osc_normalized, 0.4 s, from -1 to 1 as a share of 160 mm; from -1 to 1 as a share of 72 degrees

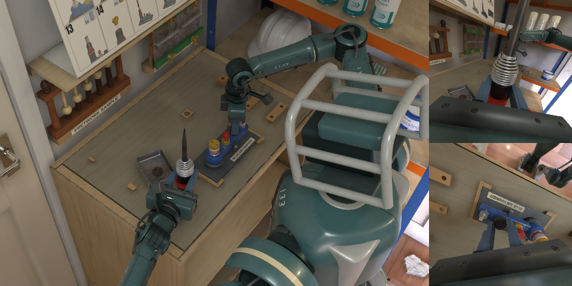R 435 -242 978, -1 0 -100, -59 81 0, 25. L 387 44 1088, 32 -94 -9, -95 -32 0, 35. Base. Camera -99 639 2101, 37 -54 -76, -80 -60 4

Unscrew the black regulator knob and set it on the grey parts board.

[0.001, -0.003, 0.036, 0.005, 0.000, 0.004, 0.68, 0.000, 0.000, 0.000, 0.000, 0.000, 0.000, 0.53, 0.000, 0.000, 0.000]
